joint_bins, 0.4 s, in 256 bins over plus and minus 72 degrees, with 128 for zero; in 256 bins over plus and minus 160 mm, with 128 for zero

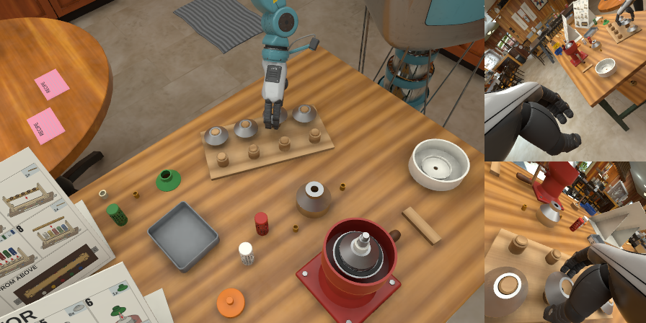R joints 39 110 -102 130 -23 -39 129, 224 -496 53, 1 -1 -100, 90 -44 2, 60, tips 15 9 124, 23 84 126, 7 84 126. L joints 102 66 -79 104 110 -71 -22, 474 262 336, 0 0 -100, -50 87 0, 28, tips 15 -26 124, 24 -68 125, 6 -68 125. Torso joints 316. Base. Camera 863 -625 788, -57 2 -82, 17 98 -10

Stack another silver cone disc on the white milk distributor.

121 139 150 137 153 132 114 149 128 129 128 128 127 128 128 128 128 128 128 128 128 128 128 128 73 128 128 128 128 128 128 128 128 128 128 128 128 128
